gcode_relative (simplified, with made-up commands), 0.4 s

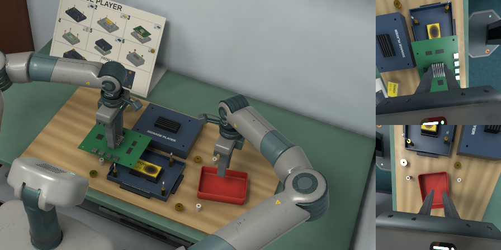R 621 -229 895, 0 0 -100, 100 2 0, 29. L 557 114 920, 0 0 -100, -100 -2 0, 36. Base. Camera -455 -482 2214, 65 23 -72, 40 -91 7

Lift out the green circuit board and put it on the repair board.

T1 G91 G1 X0.0 Y0.4 Z0.1
T2 G91 G1 X-1.2 Y90.9 Z-22.3 A0.0 B0.0 C0.0 S24.8
